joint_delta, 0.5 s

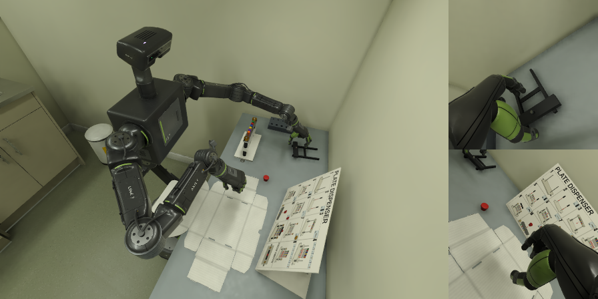R joints 77 48 -79 132 51 -80 64, 414 -105 172, 0 0 -100, 94 33 0, 28, tips 15 17 124, 15 76 125, 6 43 74, -10 40 66, -21 39 59. L joints 63 44 -64 63 53 -54 29, 655 367 64, -1 0 -100, -99 -13 0, 73, tips 15 -4 125, 23 -92 126, 6 -93 125, -10 -40 66, -22 -39 60. Torso joints 425. Base. Camera 524 -580 897, -22 66 -72, 95 32 1

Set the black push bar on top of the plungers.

R500500500500500500500499t500499500i500501500m500500500r500500500l500500499 L493497500494496509501471t501489500i500511500m500512500l501499499 B500500500
